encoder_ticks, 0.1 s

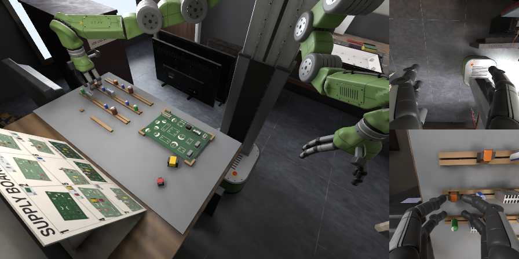R joints 43 49 17 26 144 111 11, 520 -607 43, 0 0 -100, 0 100 0, 29, tips 19 -22 147, 18 23 146, -18 22 147, -18 -23 146. L joints 32 -38 90 65 68 -158 126, 370 378 118, 0 0 -100, 0 -100 0, 126, tips 18 74 147, 18 -74 147, -18 -74 147, -18 74 147. Torso joints 758. Base. Camera 844 175 579, -56 -33 -76, -57 82 5
2537,2600,2243,2339,3684,3313,2170,29,19,-22,147,18,23,146,-18,22,147,-18,-23,146,2413,1616,3070,2783,2827,253,3486,126,18,74,147,18,-74,147,-18,-74,147,-18,74,147,758,0,0,2048

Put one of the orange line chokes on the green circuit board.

2537,2598,2240,2341,3687,3307,2173,8,19,-13,147,18,11,146,-18,13,147,-18,-12,146,2414,1615,3070,2783,2827,253,3485,126,18,74,147,18,-74,147,-18,-74,147,-18,74,147,758,0,0,2048
